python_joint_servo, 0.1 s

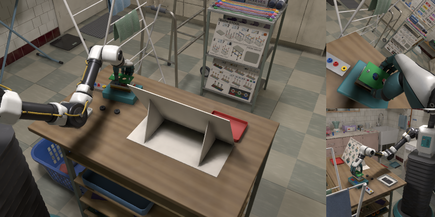R joints 40 25 78 23 -79 8, 610 -418 110, 2 9 -100, 98 -20 0, 53, tips 15 11 125, 21 80 125, 4 80 126, -12 80 122, -28 76 109. Torso joints 360. Base. Camera -614 -804 993, 75 11 -65, 14 -99 -1
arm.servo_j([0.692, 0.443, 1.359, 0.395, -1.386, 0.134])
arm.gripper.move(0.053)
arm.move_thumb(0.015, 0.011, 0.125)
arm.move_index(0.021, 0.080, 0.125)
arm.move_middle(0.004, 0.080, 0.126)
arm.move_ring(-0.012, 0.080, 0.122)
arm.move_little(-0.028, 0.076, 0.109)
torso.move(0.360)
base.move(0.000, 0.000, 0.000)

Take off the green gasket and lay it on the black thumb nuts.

arm.servo_j([0.722, 0.455, 1.394, 0.402, -1.450, 0.144])
arm.gripper.move(0.038)
arm.move_thumb(0.015, 0.020, 0.124)
arm.move_index(0.021, 0.075, 0.125)
arm.move_middle(0.004, 0.078, 0.125)
arm.move_ring(-0.012, 0.079, 0.122)
arm.move_little(-0.028, 0.077, 0.109)
